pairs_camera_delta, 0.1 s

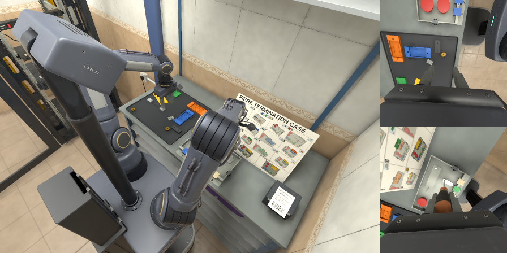R 161 77 875, -2 65 76, -18 74 -64, 29. L -121 -122 984, -3 66 75, -69 53 -49, 46. Base. Camera 902, 2 -65 -76

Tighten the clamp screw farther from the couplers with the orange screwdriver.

R: position x=-1 y=+0 z=+0 rotation rx=+0.2 ry=-17.3 rz=-19.5 grip=-29 | L: position x=+0 y=+0 z=+0 | base forward=+0 left=+0 turn_left=+0.0
